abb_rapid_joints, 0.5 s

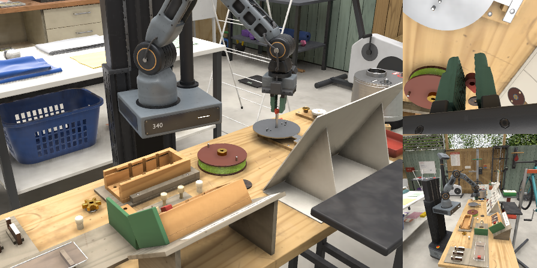R joints -38 25 107 0 47 86, 408 272 134, 1 0 -100, 75 67 1, 14. Torso joints 499. Base. Camera 1475 -488 630, -83 38 -41, 43 90 -2
MoveAbsJ [-38.1,25.3,107.0,-0.2,47.2,86.5], vmax, fine, tool0;
g_MoveTo 14.5;
Set_torso [499.3];
Set_base [0.0,0.0,0.0];

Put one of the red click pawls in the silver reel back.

MoveAbsJ [-52.9,28.2,102.5,-0.1,49.1,126.2], vmax, fine, tool0;
g_MoveTo 0.0;
Set_base [0.1,0.0,0.0];
